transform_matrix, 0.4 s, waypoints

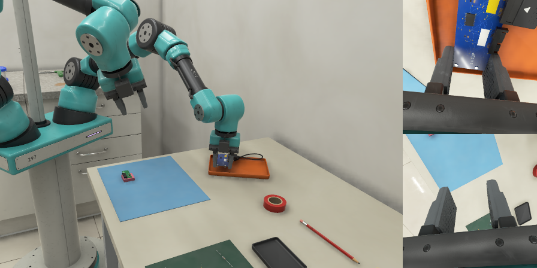R 662 -194 288, -2 46 -89, 70 64 31, 42. L 773 108 33, -2 -1 -100, 92 38 -2, 39. Camera 1186 -780 523, -46 81 -37, 86 50 4
right matrix: -0.710 0.704 -0.024 0.662 0.617 0.638 0.462 -0.194 0.340 0.313 -0.887 0.288; gripper: 0.042
left matrix: -0.384 0.923 -0.017 0.773 0.923 0.384 -0.014 0.108 -0.006 -0.021 -1.000 0.033; gripper: 0.039

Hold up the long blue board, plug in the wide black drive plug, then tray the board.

right matrix: -0.710 0.704 -0.024 0.662 0.617 0.638 0.461 -0.194 0.340 0.313 -0.887 0.288
left matrix: -0.109 0.994 -0.020 0.771 0.994 0.109 -0.009 0.115 -0.007 -0.021 -1.000 0.033; gripper: 0.029
